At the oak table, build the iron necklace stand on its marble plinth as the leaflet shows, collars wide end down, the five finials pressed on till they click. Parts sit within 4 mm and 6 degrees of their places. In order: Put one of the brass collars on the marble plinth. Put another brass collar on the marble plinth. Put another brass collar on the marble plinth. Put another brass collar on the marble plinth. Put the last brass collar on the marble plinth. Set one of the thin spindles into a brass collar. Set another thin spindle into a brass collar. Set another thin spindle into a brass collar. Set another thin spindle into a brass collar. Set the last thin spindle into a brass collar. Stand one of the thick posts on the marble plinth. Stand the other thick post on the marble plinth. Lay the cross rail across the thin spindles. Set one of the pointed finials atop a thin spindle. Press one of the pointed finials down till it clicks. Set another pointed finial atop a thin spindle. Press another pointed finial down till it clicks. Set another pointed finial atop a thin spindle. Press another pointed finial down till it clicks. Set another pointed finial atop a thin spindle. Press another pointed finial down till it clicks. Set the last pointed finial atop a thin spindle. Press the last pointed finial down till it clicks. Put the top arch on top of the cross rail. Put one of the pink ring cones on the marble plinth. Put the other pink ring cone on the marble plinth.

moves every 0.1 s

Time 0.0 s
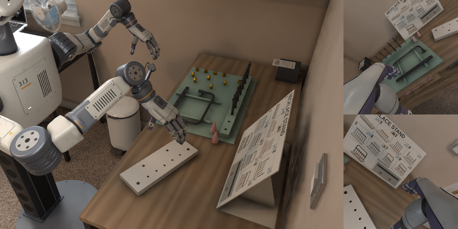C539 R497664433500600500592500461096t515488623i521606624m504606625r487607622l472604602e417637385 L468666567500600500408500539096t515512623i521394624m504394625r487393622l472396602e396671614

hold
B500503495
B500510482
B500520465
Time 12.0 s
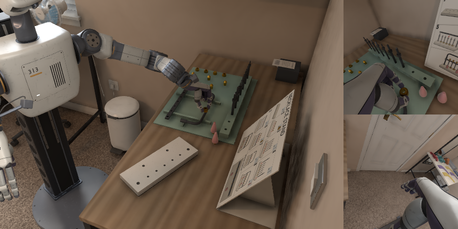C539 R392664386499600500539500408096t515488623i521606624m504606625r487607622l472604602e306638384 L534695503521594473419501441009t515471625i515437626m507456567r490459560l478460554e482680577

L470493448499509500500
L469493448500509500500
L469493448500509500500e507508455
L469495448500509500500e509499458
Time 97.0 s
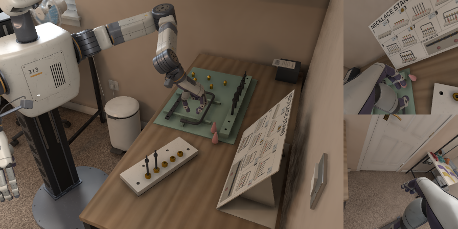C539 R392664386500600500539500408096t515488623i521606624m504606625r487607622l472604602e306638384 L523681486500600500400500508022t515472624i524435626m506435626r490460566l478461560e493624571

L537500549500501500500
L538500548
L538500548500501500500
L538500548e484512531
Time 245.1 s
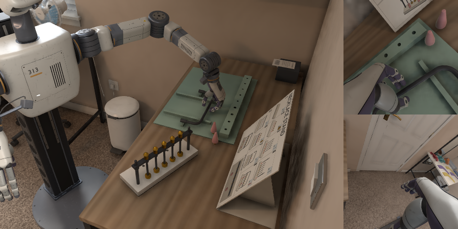C539 R392664386500600500539500408096t515488623i521606624m504606625r487607622l472604602e306638384 L542715532461591516416458535024t516473625i524434625m506434625r490460566l479461559e485640591

L500511500
L500504500
hold
Lt499493499i500505500m500505500
hold
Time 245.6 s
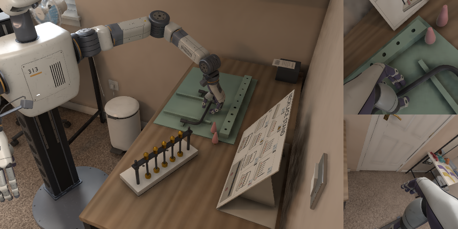C539 R392664386500600500539500408096t515488623i521606624m504606625r487607622l472604602e306638384 L543717532461591516416458535022t515472625i524435625m506435625r490460566l479461559e486639590

Lt500494500i500505500m500505500
Lt500496500i500505500m500505500
Lt500502500i500505500m500505500
Li500505500m500505500
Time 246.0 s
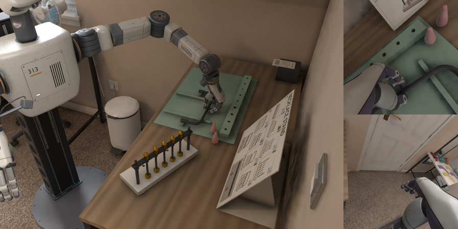C539 R392664386500600500539500408096t515488623i521606624m504606625r487607622l472604602e306638384 L543716532461591516416458535011t515467625i524441626m506441626r490460566l479461559e486639590

Lt500499500i500502500m500501500
Lt501491498i499502499m500502498r500500499
Lt502484496i499505498m500505497r500500497l500500498
Lt502482494i498508497m499507496
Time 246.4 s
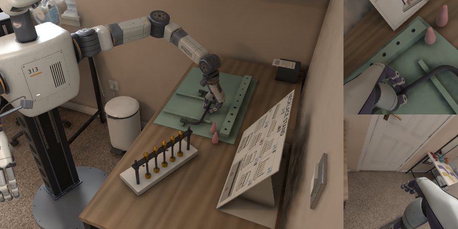C539 R392664386500600500539500408096t515488623i521606624m504606625r487607622l472604602e306638384 L543717532461591516416458535008t515466624i524443625m507443625r490460565l479461559e486639590

Lr500500497l501500497
Li498509496m499508496r500500497
Ll501499498
Lr500500497l500500498
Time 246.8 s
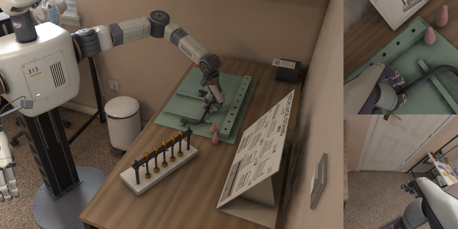C539 R392664386500600500539500408096t515488623i521606624m504606625r487607622l472604602e306638384 L543717532461591516416458535007t515465624i523443625m506443625r490460561l479460556e486639590

hold
Lt501484495i499509497m500508497r500499497l500500498
L500494500
L499484499
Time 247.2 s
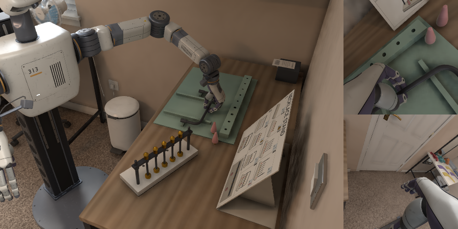C539 R392664386500600500539500408096t515488623i521606624m504606625r487607622l472604602e306638384 L543716532461591516416458535007t515465624i524443625m506443625r490459558l479460553e486639590

L495472493498501497500r499499498l500499498
L488463483495502492500
L482462473491503488500
L478467466489504485500t502483494i498507497r500499499l500499499
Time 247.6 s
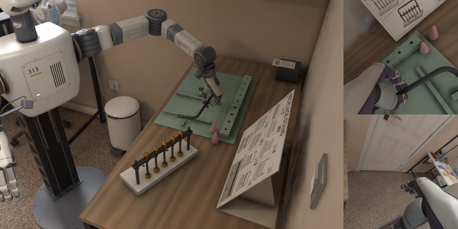C539 R392664386500600500539500408096t515488623i521606624m504606625r487607622l472604602e306638384 L539704527470595511414468539007t514466624i524444625m507443625r490458556l478459551e482638596

L476474464489505485500
L475476462488505484500
L475476462488505484500
L475476463488504484500
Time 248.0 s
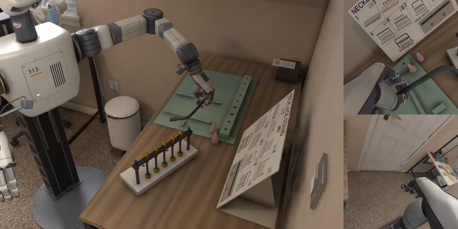C539 R392664386500600500539500408096t515488623i521606624m504606625r487607622l472604602e306638384 L531695512491600498412493547007t514466624i523444625m507443625r490458556l478458551e478639600

L475477463488504484500
L476477464488504484500
L476478464488505484500
L476477463488505483500
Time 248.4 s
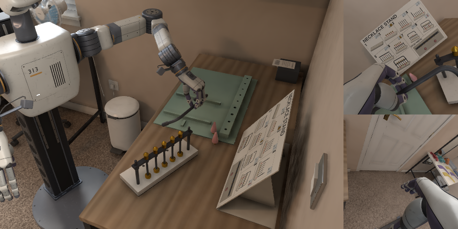C539 R392664386500600500539500408096t515488623i521606624m504606625r487607622l472604602e306638384 L522686498512598482416519551007t514466624i523444625m507443625r490458556l478458551e478639601

L475478462488505483500
Re500500501 L475478463488504484500e512495485
L475478463488505484500e513494480
L477478464488504484500e516494476
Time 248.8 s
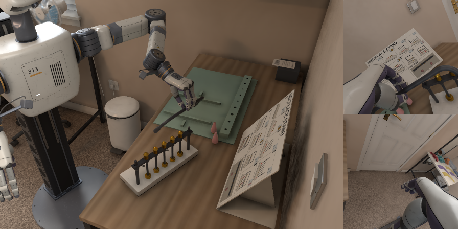C539 R392664386500600500539500408096t515488623i521606624m504606625r487607622l472604602e306638384 L514677483531589466426545551007t514466624i523444625m507443625r490458556l478458551e482638595

L477479463488505483500e518496472
L477479463488504483500
L476478462488505483500
L476479463488504484500
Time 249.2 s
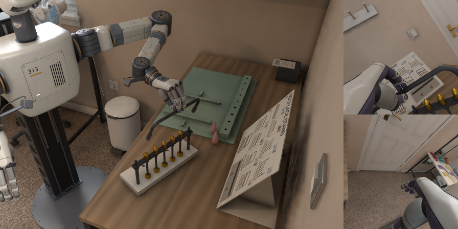C539 R392664386500600500539500408096t515488623i521606624m504606625r487607622l472604602e306638383 L505668468547574451442567546007t514466624i523444625m507443625r490458556l478458551e490637583

L477479463488504484500e518501456
L477479463488505483500e516500454
L478484464489505483500
L479492467490504485500
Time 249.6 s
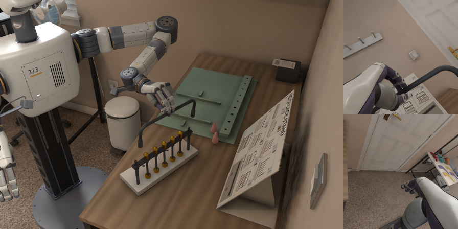C539 R392664386500600500539500408096t515488623i521606624m504606625r487607622l472604602e307638383 L497660453557554438461584537007t514466624i523444625m507443625r490458556l478458551e496637566

L485503475492503489500
L492511485495502493500
L497513494
L499508499
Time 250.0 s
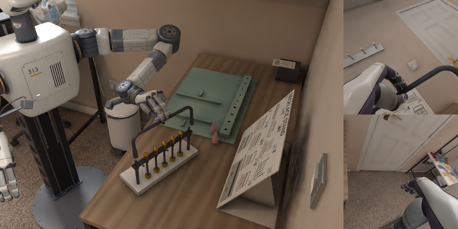C539 R392664386499600500539500408096t515488623i521606624m504606625r487607622l472604602e306638383 L493662446561543433471590532007t514466624i523444625m507443625r490458556l478458551e498643556

hold
hold
hold
L500501500
L500502500501499501500
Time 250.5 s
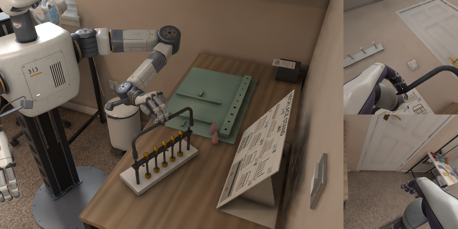C539 R392664386500600500539500408096t515488623i521606624m504606625r487607622l472604602e306638384 L493663446561543433471591532007t514466624i523444625m507443625r490458556l478458551e498643556

L500503500502498502500e500497493
L499504500502497503500
L499504500502497503500i499506498r500499500
L499504500502498503500
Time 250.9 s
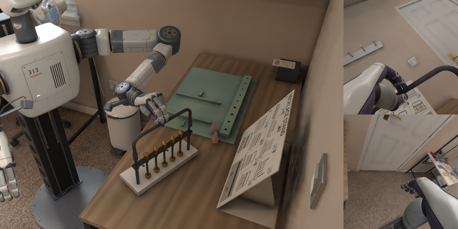C539 R392664386500600500539500408096t515488623i521606624m504606625r487607622l472604602e307639383 L493664446561546436468589533007t514466624i523444625m507443625r490458556l478458551e498642554

L500505500
L500505500500499501500
L500505500
L500505500
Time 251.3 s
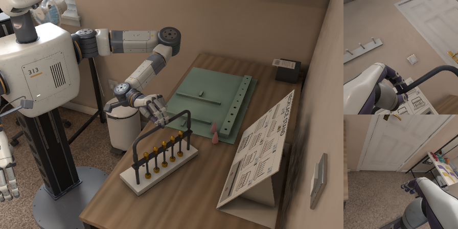C539 R392664386500600500539500408096t515488623i521606624m504606625r487607622l472604602e307638383 L493666446561548437465588533007t515465624i524444625m507443625r490457556l478458551e498643553

L500504500
hold
hold
hold
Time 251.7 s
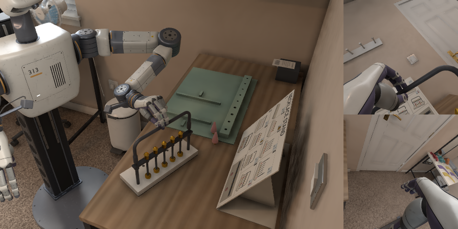C539 R392664386500600500539500408096t515488623i521606624m504606625r487607622l472604602e307638383 L493668446561548437465588533007t515465624i524444625m507443625r490457556l478458551e498644553

hold
hold
hold
hold
L500501501
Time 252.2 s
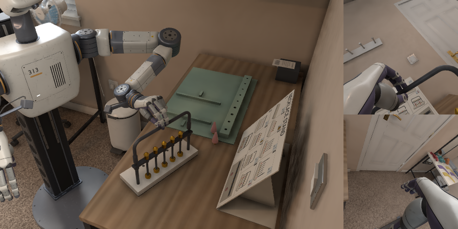C539 R392664386500600500539500408096t515488623i521606624m504606625r487607622l472604602e307638383 L493668446561548437465588533007t515465624i524444625m507443625r490457556l478458551e498644553

L500503501
L499505501500501499500
L500506500
L500506500
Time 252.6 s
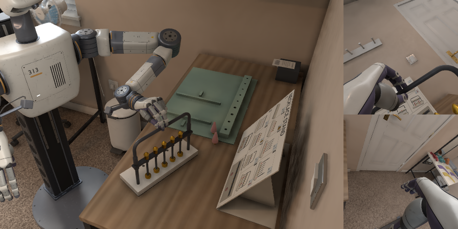C539 R392664386500600500539500408096t515488623i521606624m504606625r487607622l472604602e307638383 L493669446561547436466588533007t515465624i524444625m507443625r490457556l478458551e498645553

L500505500
L500505500
L500505500
L500504500
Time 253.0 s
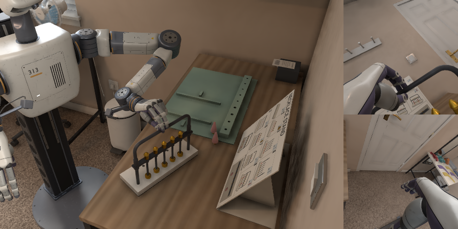C539 R392664386500600500539500408096t515488623i521606624m504606625r487607622l472604602e307638383 L493672446561547436466588533007t515465624i524444625m507443625r490457556l478458551e498646553

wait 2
L500501500t502487495i499505498m499506497
Lt500495499i500502500m500502499
Lt500501500i500499500m500499500
Lt500503500i500497500m500497500
Lt500505500i500495500m500495500
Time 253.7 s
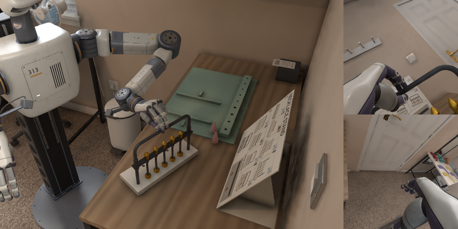C539 R392664386500600500539500408096t515488623i521606624m504606625r487607622l472604602e307638383 L493672446561547436466588533012t515467624i524441625m507440625r490457556l478458551e498647553

Lt500508500i500491500m500491500r500502503l500502504
Lt500505500i500493500m500493500r500503504l500501503
Li500496500m500497500r500501505l501502506
L499499501r500501503
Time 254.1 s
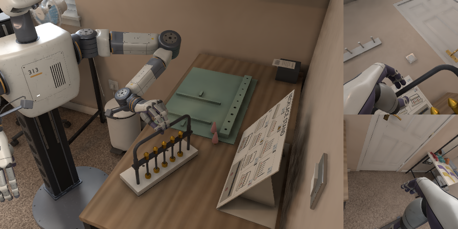C539 R392664386500600500539500408096t515488623i521606624m504606625r487607622l472604602e307638383 L493672446561547436466588533025t515473624i524433625m507433625r490459561l478460556e498647553

L494495506l500500503e500494501
L488490512t500504500i500496500m500496500r500500502l500500502
L483483517r500500502
L485479519501500501500r500500502
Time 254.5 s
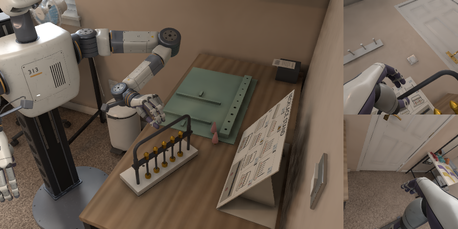C539 R392664386500600500539500408096t515488623i521606624m504606625r487607622l472604602e307638383 L488668451561547436466588533031t514476624i524430625m507430625r490460563l478461558e498645554

L499474517504499504500r500500502l501500501
L515473515508499507500r500500502
L529480515511498511500r500500502e491475541
L535490516512498514500e488478541
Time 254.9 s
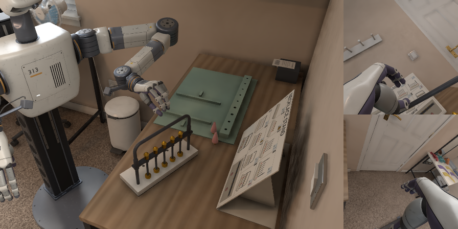C539 R392664386500600500539500408096t515488623i521606624m504606625r487607622l472604602e306638383 L494660457557560443457580542033t514477624i524429625m507430625r490460565l479461559e496638566

L539497517513498515500e486483537
L539500517513498515500e487488533
L540500517514498515500
L539502517513498515500
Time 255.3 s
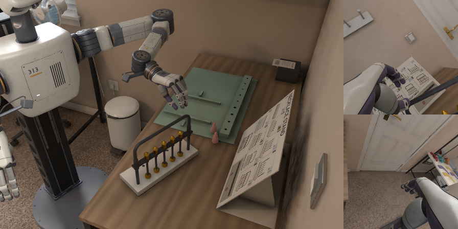C539 R392664386500600500539500408096t515488623i521606624m504606625r487607622l472604602e307638383 L509660464544579457441561553033t514477624i524429625m507430625r490460566l479461559e491632579

L539504516513498515500
L539506516513497515500
L539510516514497515500
L540514516514497515500
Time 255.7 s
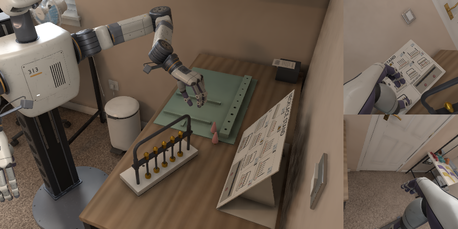C539 R392664386500600500539500408096t515488623i521606624m504606625r487607622l472604602e306638383 L523664471528592474429538559033t514477624i524429625m507430625r490460566l479461559e489630582

L540521516514498515500e502491493
L539528515513498515500
L537537515513498514500
L533544513511498513500
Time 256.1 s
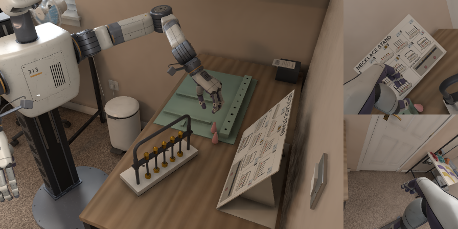C539 R392664386500600500539500408096t515488623i521606624m504606625r487607622l472604602e307638383 L537675478510599491423513562033t514477624i524429625m507430625r490460566l479461559e491628579

L527551511509498510500
L521554508507499507500
L513554506505499504500
L508547503503500502500e505508488
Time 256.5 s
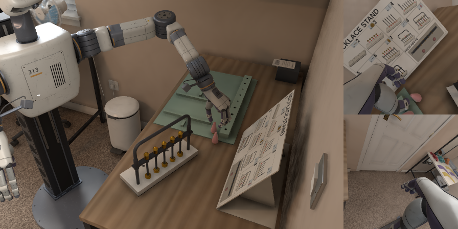C539 R392664386500600500539500408096t515488623i521606624m504606625r487607622l472604602e307638383 L544695481501600500421501562033t514477624i524429625m507430625r490460566l479461559e493632573

L504537502501499501500e503508493
L502525501e502505495
L500513500500500500500
hold
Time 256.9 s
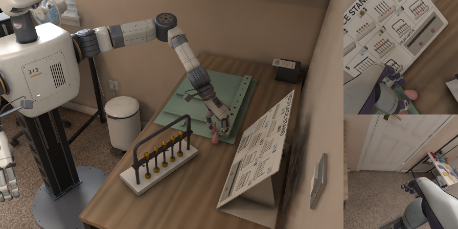C539 R392664386500600500539500408096t515488623i521606624m504606625r487607622l472604602e307638383 L545704481500600501421500561033t514477624i524429625m507430625r490460566l479461559e494634570

L499500500
hold
hold
hold
L501507500
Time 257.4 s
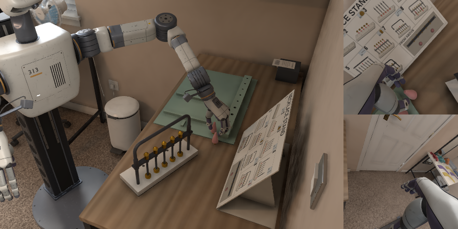C539 R392664386500600500539500408096t515488623i521606624m504606625r487607622l472604602e307638383 L545704481500600501421500562033t514477624i524429625m507430625r490460566l479461559e494634570

L502514499499499500500
L502521499
L501522500
L500521500
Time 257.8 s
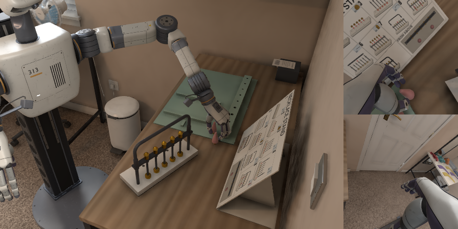C539 R392664386500600500539500408096t515488623i521606624m504606625r487607622l472604602e307638383 L545711481500600500421500561033t514477624i524429625m507430625r490460566l479461559e495637569

L500517500
L500510500
L500504500
hold
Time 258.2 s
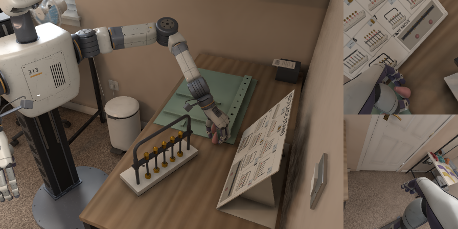C539 R392664386500600500539500408096t515488623i521606624m504606625r487607622l472604602e307638383 L545715481500600500421500561033t514477624i524429625m507430625r490460566l479461559e495639568

Lt501495500i500505500m500505500
hold
Li500505500m500505500
Lt500496500i500505500m500505500
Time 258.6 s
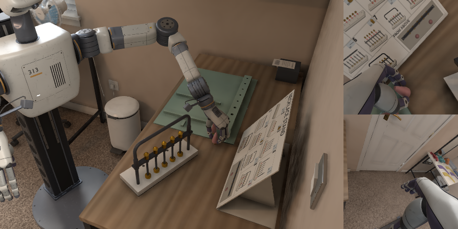C539 R392664386500600500539500408096t515488623i521606624m504606625r487607622l472604602e307638383 L545715481500600500421500561023t515472624i524435625m507435625r490460566l479461559e495639568

Li500505500m500505500
Lt500496500i500505500m500505500
Lt500499500i500501500m500501500
Lt500495499i499502499m500501499r500500499l500500499
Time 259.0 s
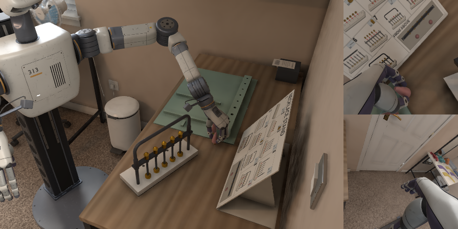C539 R392664386500600500539500408096t515488623i521606624m504606625r487607622l472604602e307638383 L545715481500600500421500561019t515472625i524438626m507438626r490460566l479461559e495639568

Lr500500497l500500498
Lt500493499i499503499m499504499l500500497
Lr500500497
hold
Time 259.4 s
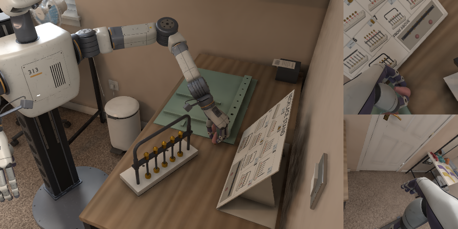C539 R392664386500600500539500408096t515488623i521606624m504606625r487607622l472604602e307638383 L545715481500600500421500561018t515471625i524438625m506438626r490460562l479461556e495639568

hold
L500490500r500499499l500499499
L499478501
L495462503500499500500e496486511
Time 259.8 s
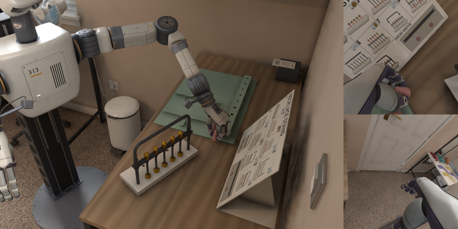C539 R392664386499600500539500408096t515488623i521606624m504606625r487607622l472604602e307638383 L545712481500600500421500561018t515471625i524438625m506438626r490459561l479460555e495638569

L487454507500496500500e494484516
L472459515500492500500e490487526
L458472522500488500500
L447484522501484500500
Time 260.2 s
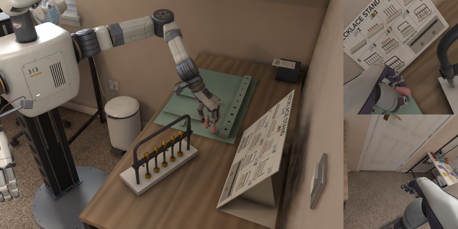C539 R392664386500600500539500408096t515488623i521606624m504606625r487607622l472604602e306638383 L533696487501600499414501551018t515471625i524438625m506438626r490459561l478460555e492633578

L441490517501482501500
L438494505500481501500
L438497495500480501500e507494482
L439500483501480500500e515487459
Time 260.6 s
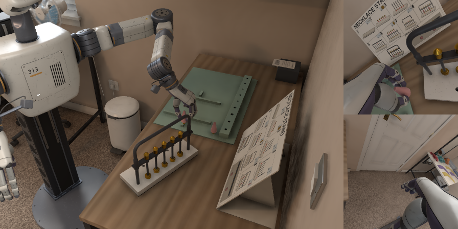C539 R392664386500600500539500408096t515488623i521606624m504606625r487607622l472604602e306638383 L510694489500600499404501528018t515471625i524438625m506438626r490459561l478460555e490633580

L443501475501480500500
L447503467501481501500
L450504461500482501500
L453507456501483501500e507495411
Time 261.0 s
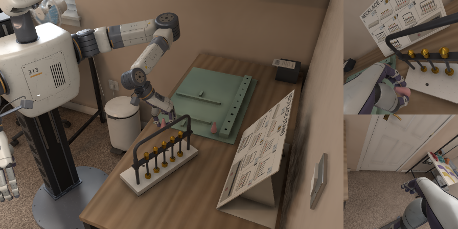C539 R392664386499600500539500408096t515488623i521606624m504606625r487607622l472604602e307638383 L490695476500600499400500503018t515471625i524438625m506438626r490459561l478460555e497629556

L456508453501484500500e500498412
L461511449500485500500e492503414
L466515449500487501500e484503421
L476520451500490501500e480502431
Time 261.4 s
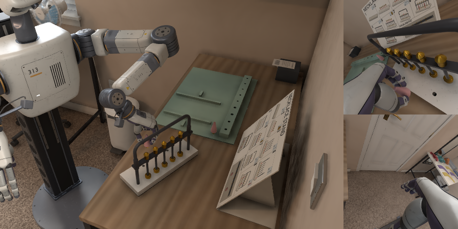C539 R392664386499600500539500408096t515488623i521606624m504606625r487607622l472604602e307638383 L476700457500600500401500484018t515471625i524438625m506438626r490459561l478460555e495629523

L485523456500493500500e482506447
L494521467500496500500e486511464
L499516478
L502508489499499500500
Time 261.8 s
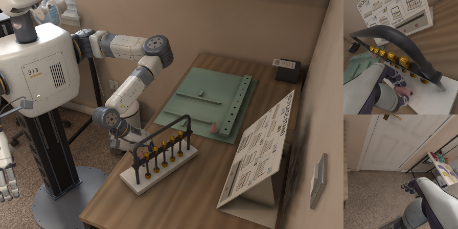C539 R392664386499600500539500408096t515488623i521606624m504606625r487607622l472604602e307638383 L473707445500600501402500479018t515471625i524438625m506438626r490459561l478460555e489632507

hold
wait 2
L500500500
L501502501
L501504502
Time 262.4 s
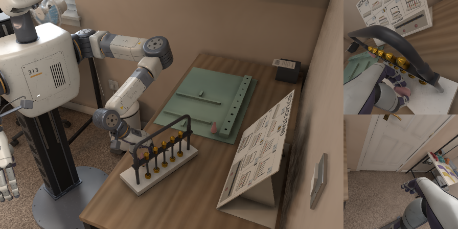C539 R392664386500600500539500408096t515488623i521606624m504606625r487607622l472604602e307638383 L474708445500600500402500479018t515471625i524438625m506438626r490459561l478460555e488633507

L500505502
L500505500
L500505500
L500505500
